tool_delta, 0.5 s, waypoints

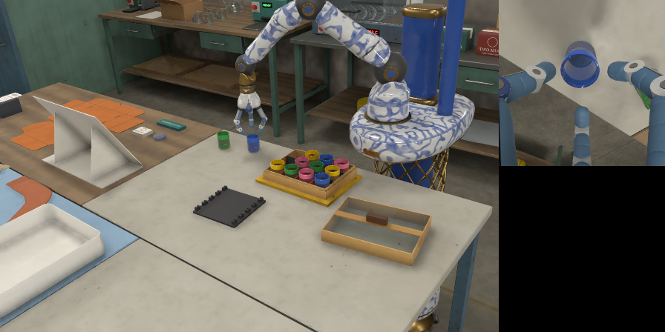R -55 791 1779, 1 100 -1, -86 1 50, 60, tips 0 -38 146, 33 19 146, -33 19 146. Base. Camera 887, -4 47 88, 100 8 0

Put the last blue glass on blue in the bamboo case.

R501498513500499500497t500502500i498499500m502499500 B500500500
